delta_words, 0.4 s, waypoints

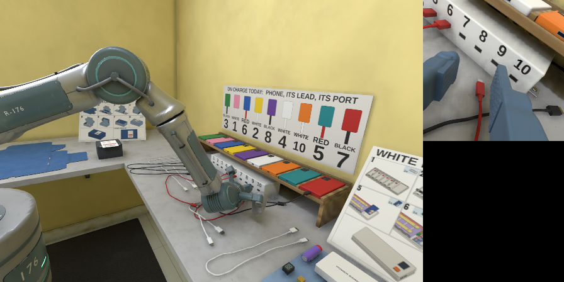R 151 384 697, 48 32 82, 88 -13 -46, 40. Base. Camera 426, 1 28 96, 100 -4 0

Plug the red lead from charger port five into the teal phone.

R left 3 up 6 near 16 tipaway 0 close 1 B500500500
